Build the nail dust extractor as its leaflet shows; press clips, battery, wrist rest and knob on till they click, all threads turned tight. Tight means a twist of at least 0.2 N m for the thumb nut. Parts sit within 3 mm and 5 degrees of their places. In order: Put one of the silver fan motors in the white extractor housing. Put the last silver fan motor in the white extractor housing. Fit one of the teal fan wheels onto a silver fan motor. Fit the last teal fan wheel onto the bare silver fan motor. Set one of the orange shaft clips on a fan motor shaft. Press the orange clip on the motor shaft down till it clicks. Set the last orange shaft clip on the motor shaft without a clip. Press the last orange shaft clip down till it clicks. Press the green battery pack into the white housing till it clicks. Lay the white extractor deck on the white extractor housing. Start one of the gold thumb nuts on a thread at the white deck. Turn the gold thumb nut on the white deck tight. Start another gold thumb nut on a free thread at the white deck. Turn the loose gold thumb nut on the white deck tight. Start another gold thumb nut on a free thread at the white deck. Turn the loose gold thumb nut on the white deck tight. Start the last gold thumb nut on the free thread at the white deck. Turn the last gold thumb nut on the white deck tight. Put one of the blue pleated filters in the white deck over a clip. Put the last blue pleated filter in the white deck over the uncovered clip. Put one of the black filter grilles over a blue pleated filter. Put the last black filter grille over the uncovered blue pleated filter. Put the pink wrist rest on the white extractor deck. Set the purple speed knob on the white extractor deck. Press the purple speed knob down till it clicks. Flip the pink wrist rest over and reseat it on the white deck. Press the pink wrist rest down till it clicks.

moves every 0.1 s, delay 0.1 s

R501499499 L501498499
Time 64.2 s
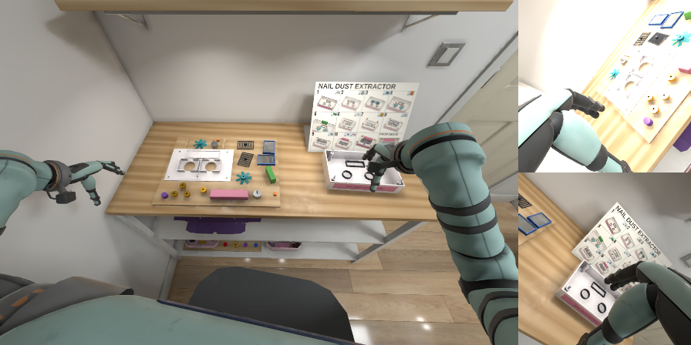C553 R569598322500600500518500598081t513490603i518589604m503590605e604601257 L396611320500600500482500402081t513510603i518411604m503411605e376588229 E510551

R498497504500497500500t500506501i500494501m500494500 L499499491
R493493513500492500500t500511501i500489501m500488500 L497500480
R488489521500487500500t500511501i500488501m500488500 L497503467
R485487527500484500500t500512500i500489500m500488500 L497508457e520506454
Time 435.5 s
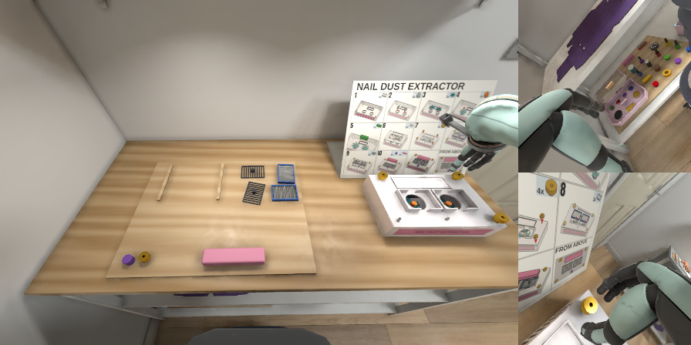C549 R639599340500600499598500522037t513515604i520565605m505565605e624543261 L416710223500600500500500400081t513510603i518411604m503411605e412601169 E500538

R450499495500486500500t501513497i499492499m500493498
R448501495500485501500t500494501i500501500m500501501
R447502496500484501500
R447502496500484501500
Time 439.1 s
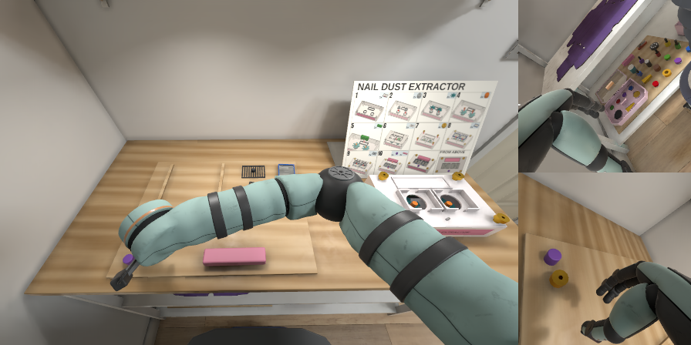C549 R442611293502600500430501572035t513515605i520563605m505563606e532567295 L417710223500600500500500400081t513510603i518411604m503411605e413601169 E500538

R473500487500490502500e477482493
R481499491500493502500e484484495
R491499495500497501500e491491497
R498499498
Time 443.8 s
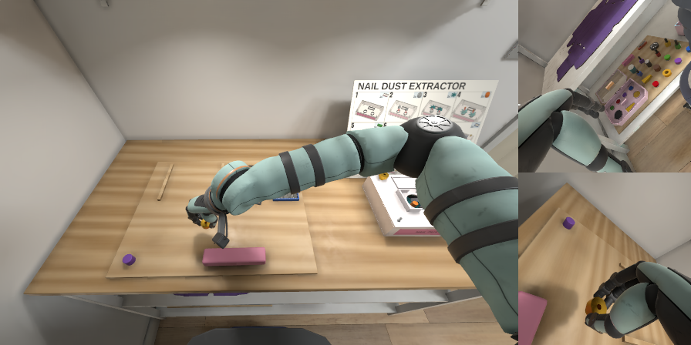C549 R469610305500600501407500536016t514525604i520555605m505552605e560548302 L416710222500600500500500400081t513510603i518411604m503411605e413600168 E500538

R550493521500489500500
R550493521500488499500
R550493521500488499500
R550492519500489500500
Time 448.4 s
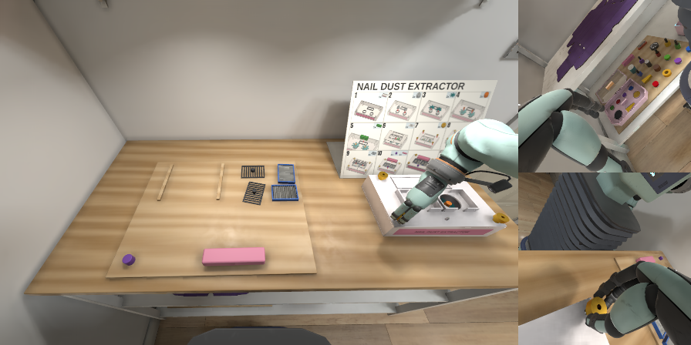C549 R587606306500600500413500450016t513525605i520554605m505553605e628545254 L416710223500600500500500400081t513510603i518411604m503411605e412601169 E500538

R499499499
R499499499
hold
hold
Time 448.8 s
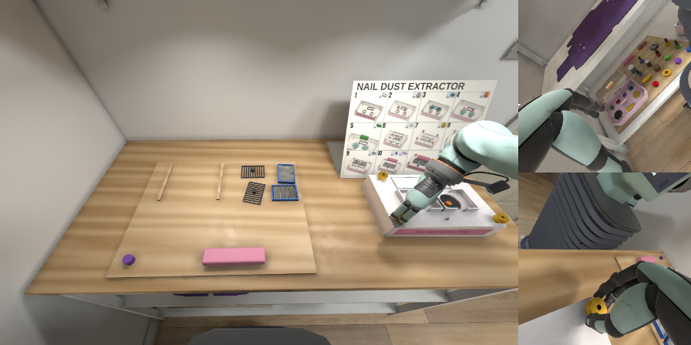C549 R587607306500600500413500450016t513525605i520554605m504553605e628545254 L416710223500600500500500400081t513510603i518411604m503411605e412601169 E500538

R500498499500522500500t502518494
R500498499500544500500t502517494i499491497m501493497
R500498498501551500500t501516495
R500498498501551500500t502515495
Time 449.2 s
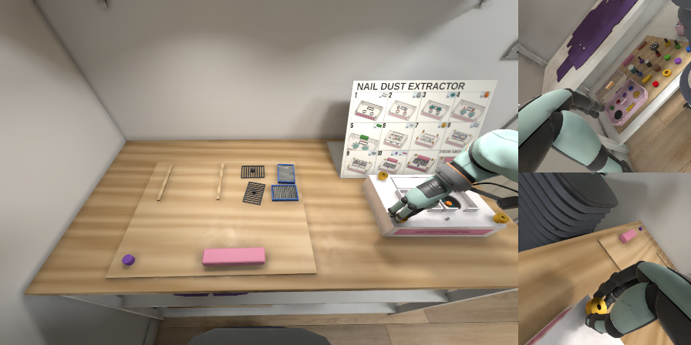C549 R587607306501600500401501490016t513525605i520554605m505553605e630542248 L416710223500600500500500400081t513510603i518411604m503411605e412601169 E500538

R500498499501552500500i499492498
R500498499500551500500
R500498498500544501500m499493498
R500499498501537501500t502514496
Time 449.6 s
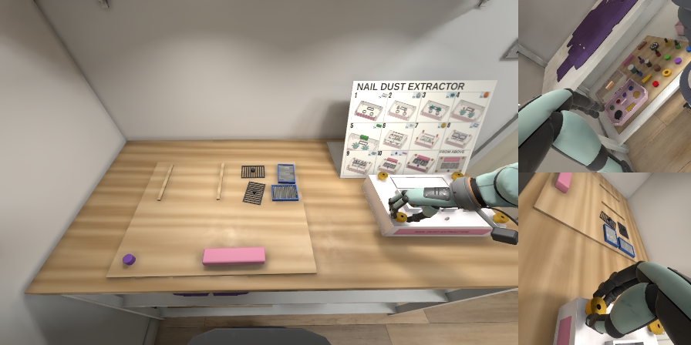C549 R587607306501600500421501561016t513525604i521554606m506553605e631531235 L416710223500600500500500400081t513510603i518411604m503411605e412601169 E500538

R500499498501534500500
R499498498500533500500
R499499498500533500500
R499499499500534500500
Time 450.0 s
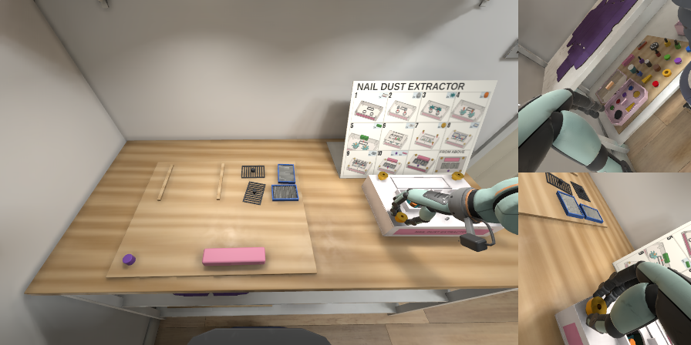C549 R587607306501600499461501592016t512525604i521555606m505554606e630526231 L416710223500600500500500400081t513510603i518411604m503411605e412601169 E500538

R499499499501540500500
R499499499501547500500t504513496m500492497
R499498499501551500500
R500499499500553500500e500535538
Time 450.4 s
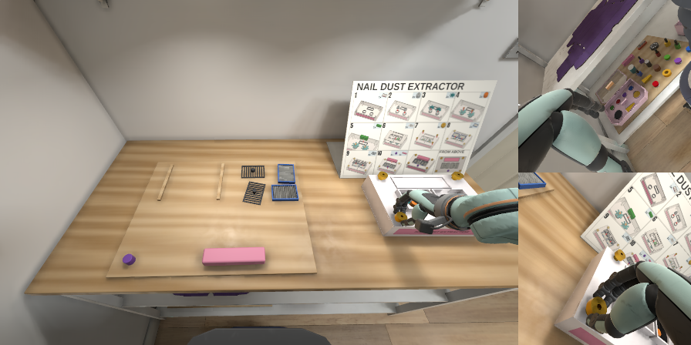C548 R587607306500600500524500597016t513525604i521555606m505554606e631531235 L416710223500600500500500400081t513510603i518411604m503411605e412601169 E500538

R499499499500552499500
R498499499500550498500
R498498500500534499500
R499498500500513499500
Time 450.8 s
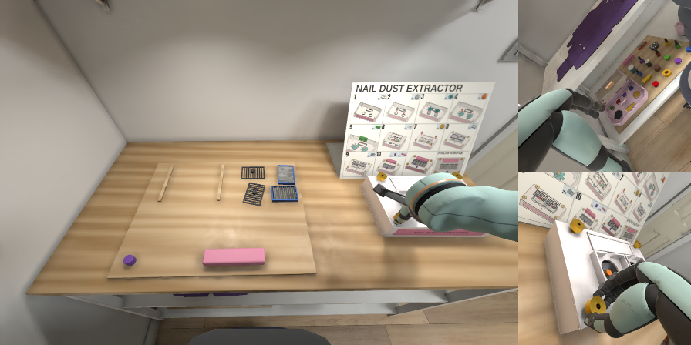C548 R587608306500600501584500555016t514524605i521554606m506553605e629545252 L416711223500600500500500400081t513510603i518411604m503411605e412601170 E500538

hold
hold
Rt502512497i498493498m500495498
R499498500500498500500t501505499i499497499m500498499
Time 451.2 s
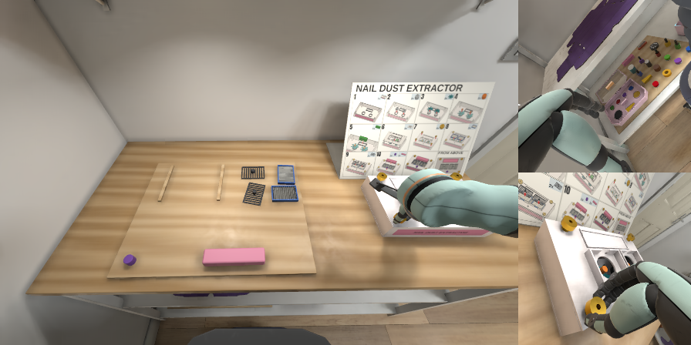C548 R587608306500600501586500550017t514524605i521554606m506552605e628547255 L416711223500600500500500400081t513510603i518411604m503411605e412601170 E500538

R499498500500496500500t500499500i500501500m500501500
R499499499500492500500t500499500m500501500
R499499499500475500500t500498500i500502500m500502500
R500499499500457500500t500498500i500502500m500502500
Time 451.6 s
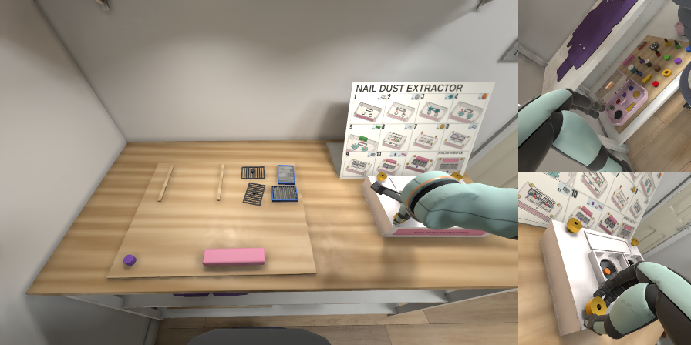C548 R587608306500600500580500560020t514523605i520556606m506554606e628546254 L416711223500600500500500400081t513510603i518411604m503411605e412601170 E500538

R500498499500448500500t500496500i500504500m500505500
R499497499500446500500t500494500i500506500m500508500
R499497499501447500500t499496500m500506500
R500498499500450501500
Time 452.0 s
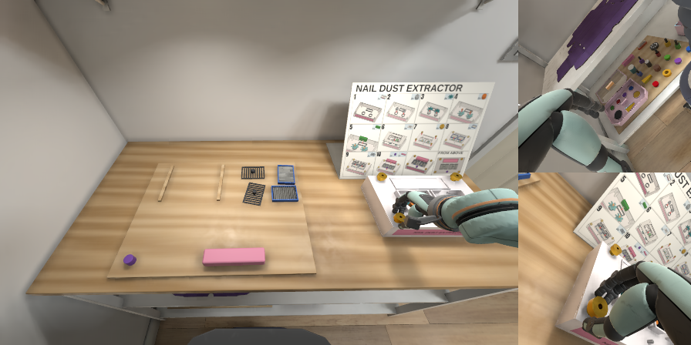C548 R587608306501600499516500599030t514518605i520561606m506561606e631534238 L416711223500600500500500400081t513510603i518411604m503411605e412601170 E500538

R500498499500456501500
R500498501501464501500i500500499
R501498501501468500500
R501499500500466500500
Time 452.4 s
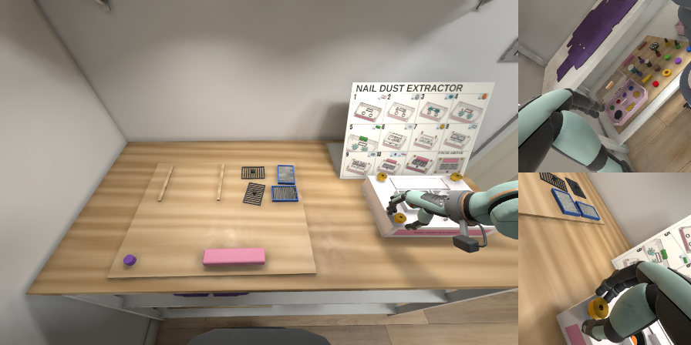C548 R587608306501600500455501589033t513517605i520562605m506562606e630527232 L416711223500600500500500400081t513510603i518411604m503411605e412601170 E500538

R500499500500463500500
R499498500500461500500
R499498500500457500500
R498498500500451501500
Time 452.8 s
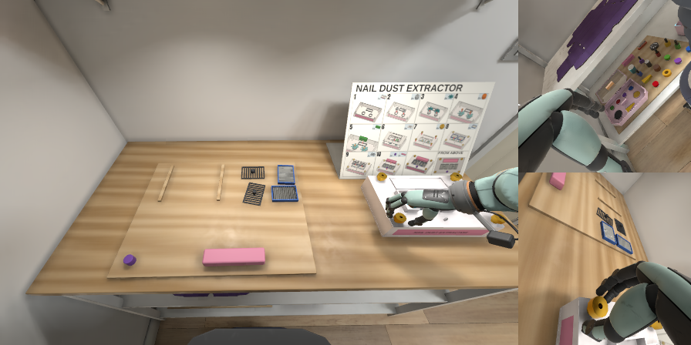C548 R587608307501600500414501551033t513517605i520562605m506562606e631531235 L416711223500600500500500400081t513510603i518411604m503411605e412601170 E500538

R498498499500447501500e498528532
R499498499500446500500
R499498500500446499500
R499498499500447499500
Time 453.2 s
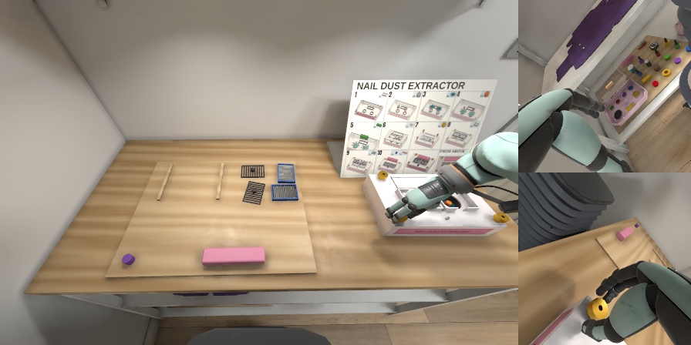C549 R587607306499600501403500475033t513517605i520562605m506562606e630542246 L416710223500600500500500400081t513510603i518411604m503411605e412601169 E500538

R499499499500462499500
R500499499500484499500
hold
hold
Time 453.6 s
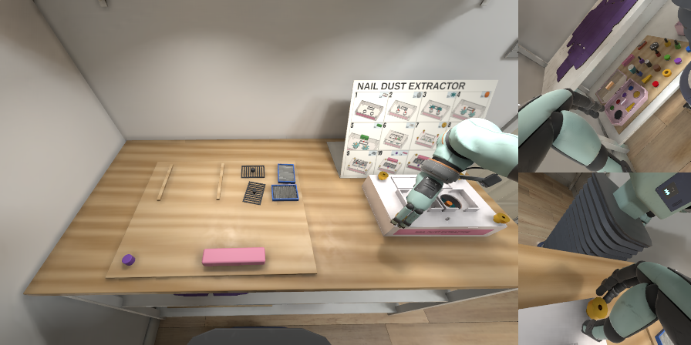C549 R587607306499600501424500435033t513517605i520562605m506562606e627548257 L416710222500600500500500400081t513510603i518411604m503411605e412600168 E500538

R499498499t500502500m500498500
Rt500506500i500496501m500494500
hold
Rt500505500i500496501m500494500
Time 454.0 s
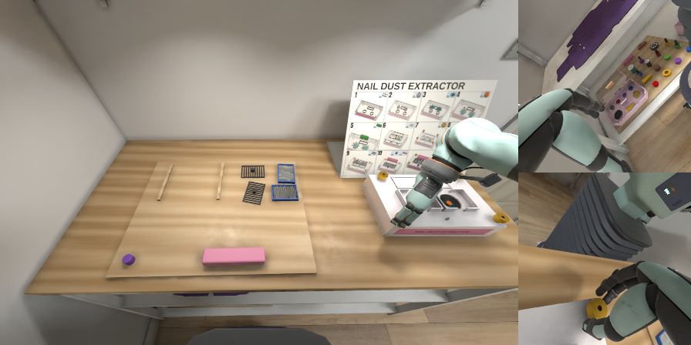C549 R587607306500600501424500435028t513520605i520561605m506559606e627548257 L416710223500600500500500400081t513510603i518411604m503411605e412601169 E500538

Rt500505500i500494500m500494500
Rt500505500i500493500m500494500
Rt500500499i500492499m500499499
Rt500502499i500496499m500497499
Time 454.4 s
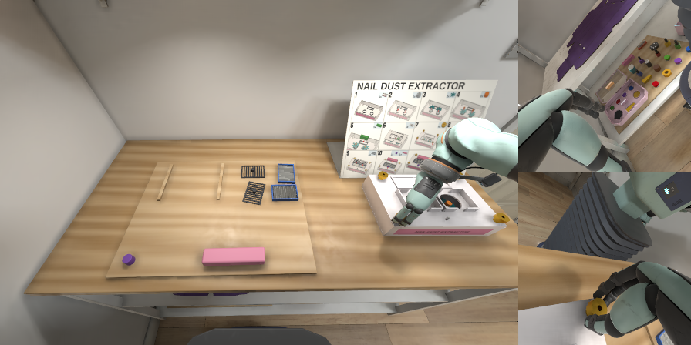C549 R587607306500600501424500436019t513523605i521555606m506554606e627548257 L416710223500600500500500400081t513510603i518411604m503411605e412601169 E500538

Rt500508498i499497499m500495498
Rt501513497i498496498m500493498
R500499500500501500500i499495498
R500499499500516500500
R500498499500538500500
R500498499500551500500
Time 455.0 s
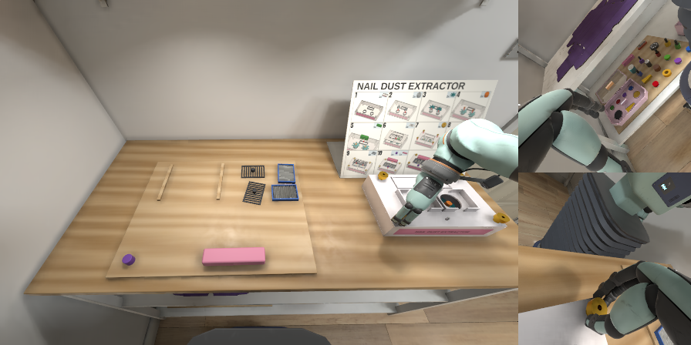C549 R587607306500600500417500443017t512524605i521554605m506554606e628547255 L416710222500600500500500400081t513510603i518411604m503411605e412601169 E500538

R500499499500555500500t502513496i498494498m499493497
R500499499500555500500t503514496i498493498m499492497
R500498499500555500500t503515496i498492498
R500498499500550500500
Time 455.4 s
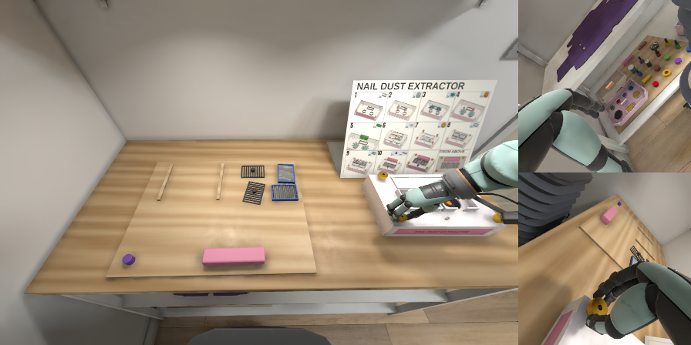C549 R587607306501600500402501519017t512524604i521554605m505554606e631537240 L416710223500600500500500400081t513510603i518411604m503411605e412601169 E500538

R500499499501542501500t502514496
R500499499501538501500
R500499498500536500500
R499499498500533500500
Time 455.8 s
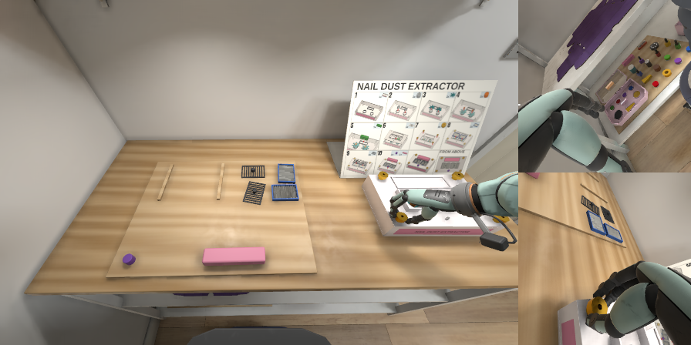C549 R587607306500600500436500576017t513525604i521555606m505554606e630528232 L416710223500600500500500400081t513510603i518411604m503411605e412601169 E500538

R499499498500533501500
R499499498500537500500
R499499499500544500500
R500499500501551500500
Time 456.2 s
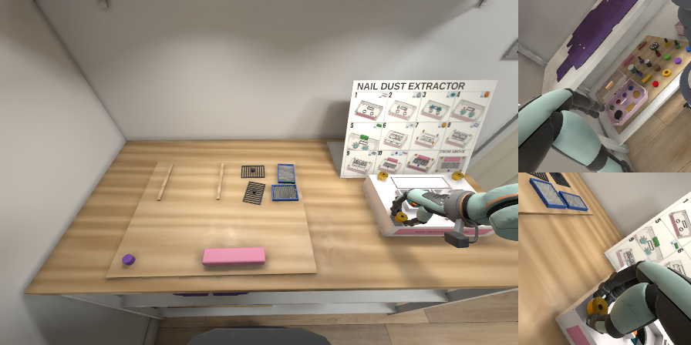C549 R587607306500600499482501598017t512525604i521555606m505554606e630527232 L416710223500600500500500400081t513510603i518411604m503411605e412601169 E500538

R500499499501554500500e503534531
R500499499500555500500
R499499500499555499500
R499498500499546498500
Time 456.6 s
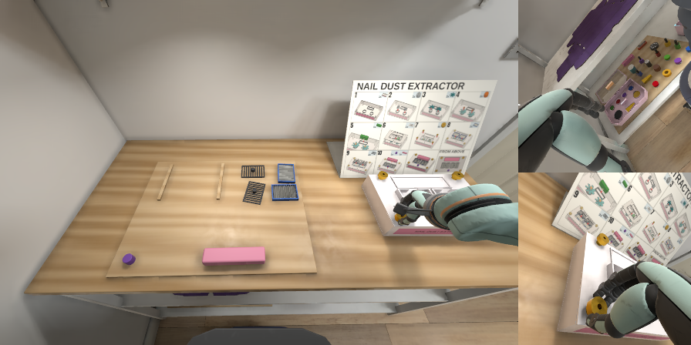C549 R587607306498600500558501581016t512525604i521555606m505553606e631540244 L416710223500600500500500400081t513510603i518411604m503411605e412601169 E500538

R499498500500524498500
hold
hold
R500498499500499500500t503512497i499493498m500494498
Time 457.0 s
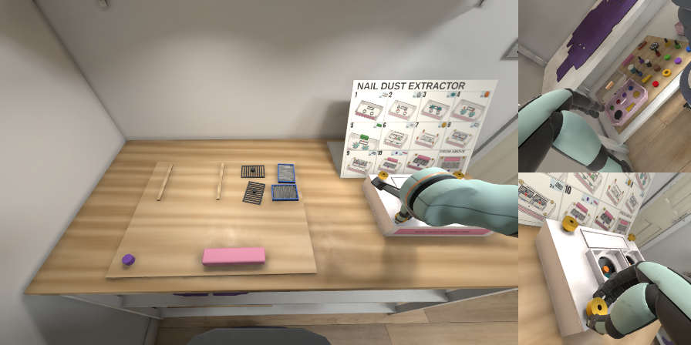C549 R587607306499600501586500550016t512524604i520554606m505553606e628547254 L416710223500600500500500400081t513510603i518411604m503411605e412601169 E500538

R500499499500498500500t501505499i499497499m500498499
R500499499500497500500t500499500i500501500m500501500
R499498500500493500500
R500499499500477500500t500498500i500502500m500502500
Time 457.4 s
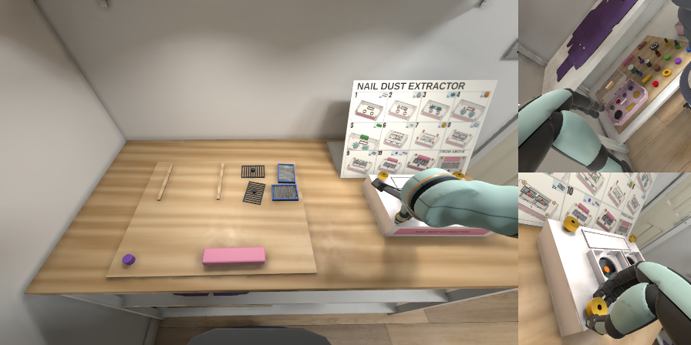C549 R587607306499600501585500553018t512523605i520555606m505553606e628547254 L416710223500600500500500400081t513510603i518411604m503411605e412601169 E500538

R500499499500460500500t500498500i500502500m500502500
R500498499500452500500t500496500i500504500m500505500
R499497499501450500500t500493500i500506500m500508500
R499497499501450500500t501494500
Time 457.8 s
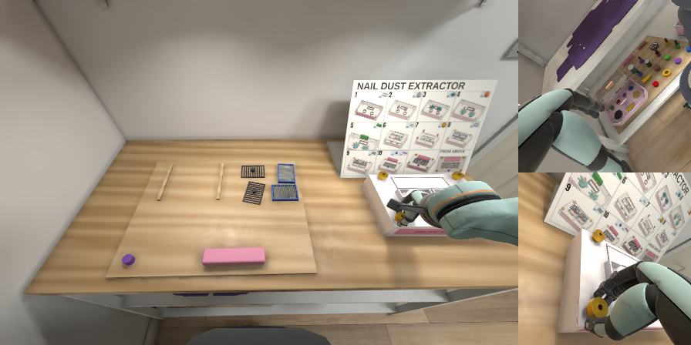C549 R587607306499600499549501587024t512521605i521557606m505556606e631539241 L416710223500600500500500400081t513510603i518411604m503411605e412601169 E500538

R499498499500451500500t501497500m500503500
R500498499500457501500t501500500
R500498500501464501500
R500498500501467501500
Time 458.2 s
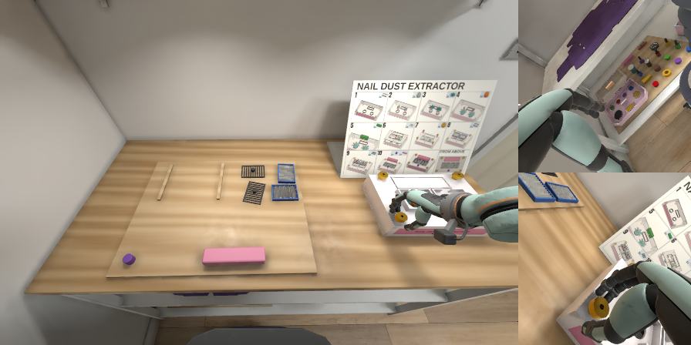C549 R587607306500600499480501598034t512516605i521562606m505562606e630527232 L416710223500600500500500400081t513510603i518411604m503411605e412601169 E500538

R501498500500468500500
R501498501501468500500
R499498500501466500500
R499499500500460500500
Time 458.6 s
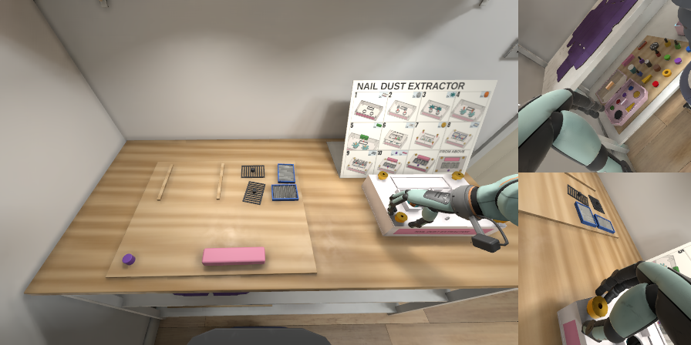C549 R587607306500600500436500577033t513516605i521562606m505562606e630527232 L416710223500600500500500400081t513510603i518411604m503411605e412601169 E500538

R499498499500453500500
R498498499500451501500e501525526
R498498499500451500500
R498498499500451500500
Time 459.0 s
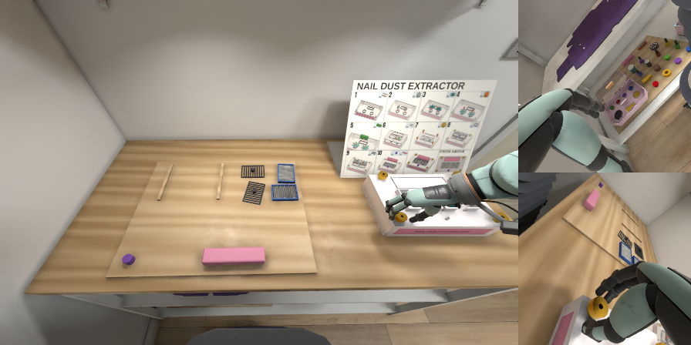C549 R587607306500600500402500521033t513516605i521562606m505562606e631537240 L416710223500600500500500400081t513510603i518411604m503411605e412601169 E500538

R499498499500451499500
R500498499500451499500
R499499499500454499500
R499499500500471499500
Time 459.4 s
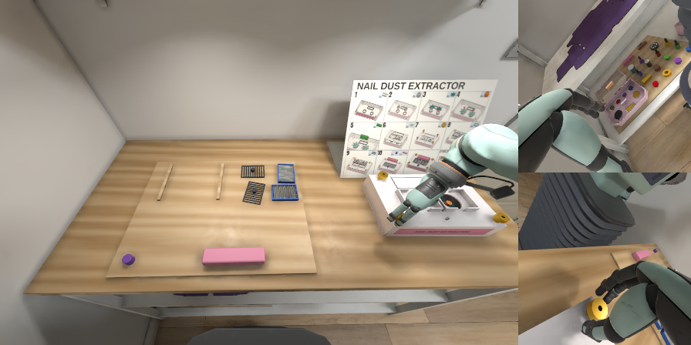C549 R587607306499600500414499449033t513516605i521562606m505562606e628547254 L416710223500600500500500400081t513510603i518411604m503411605e412601169 E500538

hold
hold
hold
hold
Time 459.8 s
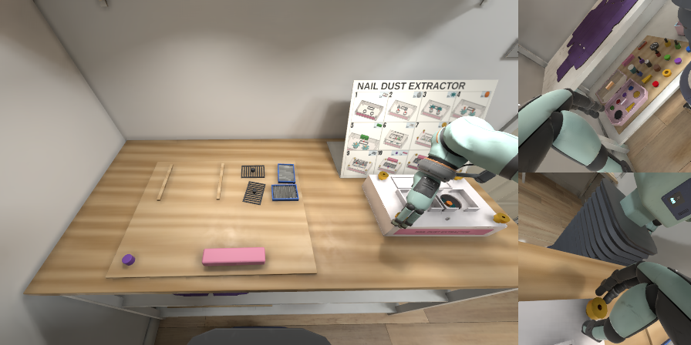C549 R587607306499600500430500429033t513516605i521562606m505562606e626550259 L416710222500600500500500400081t513510603i518411604m503411605e412600169 E500538

hold
Rt500506500i499494500m500494500
hold
Rt500506500i500494500m500494500
Rt500505500i500493500m500494500
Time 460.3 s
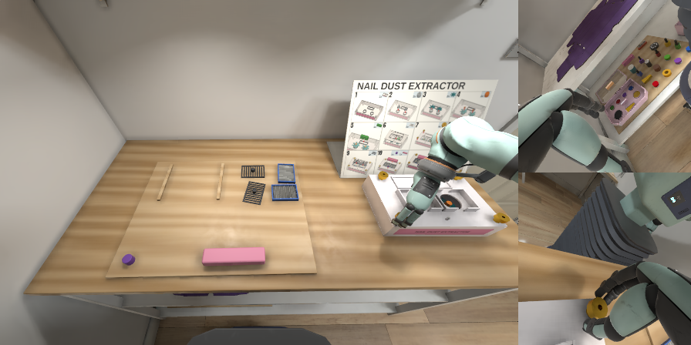C549 R587607306500600500429500429026t513520605i520558606m505558606e626550259 L416710222500600500500500400081t513510603i518411604m503411605e412600169 E500538

Rt500505500i500494500m500494500
Rt500500499i500498499m500498499
Rt500506498i499497498m500497497
Rt501511497i499495498m500495497
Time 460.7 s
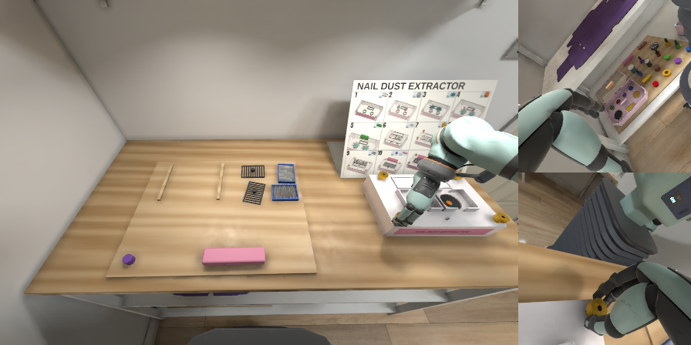C549 R587607306500600500429500429020t513522605i520554606m505555606e626550259 L416710223500600500500500400081t513510603i518411604m503411605e412600169 E500538

R500498499t501514496i499493498m500493497
hold
R500498499501511500500i499493498
R500498498500531500500m500493497
R499498498500545500500
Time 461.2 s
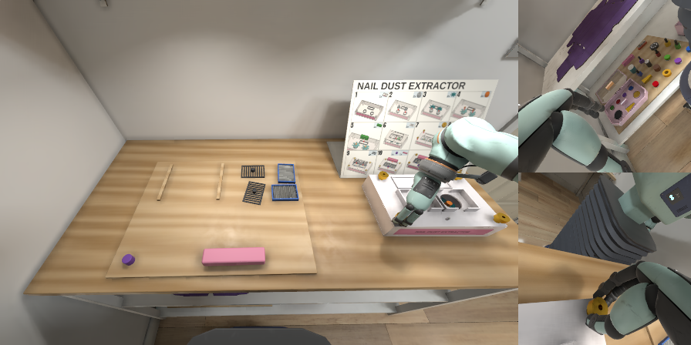C549 R587607306500600500425500434017t512525604i520554605m505554605e627549257 L416710222500600500500500400081t513510603i518411604m503411605e412600168 E500538

R500498499500549500500
R500498499500550500500
R500498500500550500500
R500498500501550500500
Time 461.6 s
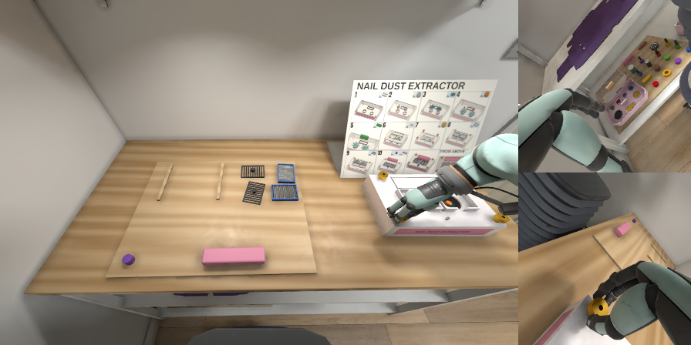C549 R587607306500600500400500499017t511524604i521553605m505554605e631541244 L416710223500600500500500400081t513510603i518411604m503411605e412600169 E500538

R500498499501551500500
R501498499500546500500
R500498499500539501500t503512497i498493498m500493498
R500498499501534501500
